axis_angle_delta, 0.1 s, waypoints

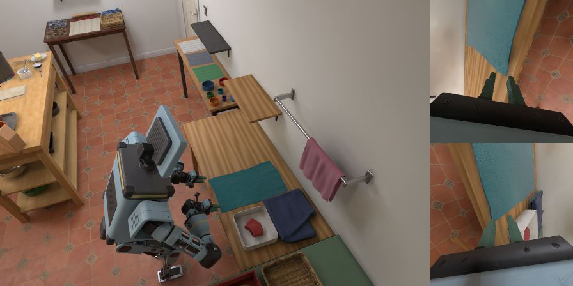R 431 -122 811, 82 1 -57, 57 -1 82, 25. L 417 119 807, 82 1 -57, -57 0 -82, 26. Base. Camera 192 -964 2349, 20 65 -73, 94 -33 -4

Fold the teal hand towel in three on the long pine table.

right position: 0.2 -0.6 0.9; rotation: -0.15 0.99 -0.01 0.7
left position: 0.1 0.0 0.0; rotation: 0.30 -0.23 -0.93 0.4; gripper: 2.7
base: 0.0 0.0 0.0
